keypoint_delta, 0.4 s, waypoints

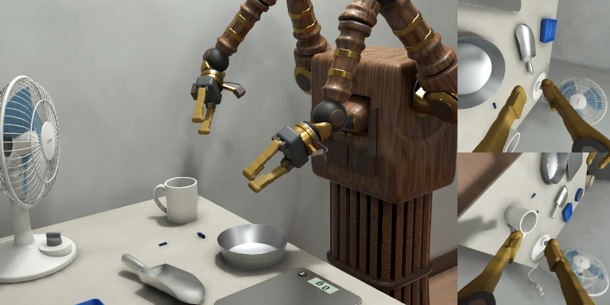R -84 351 1469, -19 67 -72, -24 -74 -62, 37. L 37 389 1127, -79 50 -36, -27 -81 -53, 26. Camera 567, -1 28 96, 100 4 0

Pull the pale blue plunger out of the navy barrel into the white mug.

R500500499526483479471516523 L435517555530528481490484499
